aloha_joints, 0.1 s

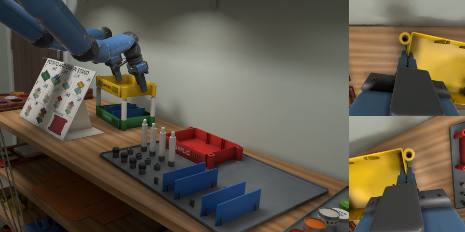R joints -22 46 52 -11 -81 34, 718 -4 176, 34 -7 -94, -20 -98 0, 7. L joints 3 47 49 5 -77 -15, 767 234 177, 34 -7 -94, -20 -98 0, 7. Torso joints 801. Base. Camera -396 -1245 527, 70 66 -27, 69 -72 6
[0.057, 0.828, 0.861, 0.093, -1.349, -0.260, 0.07, -0.384, 0.804, 0.904, -0.192, -1.413, 0.588, 0.07, 0.801, 0.000, 0.000, 0.000]

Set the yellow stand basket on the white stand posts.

[0.059, 0.827, 0.848, 0.094, -1.336, -0.263, 0.00, -0.384, 0.801, 0.893, -0.193, -1.399, 0.591, 0.00, 0.801, 0.000, 0.000, 0.000]
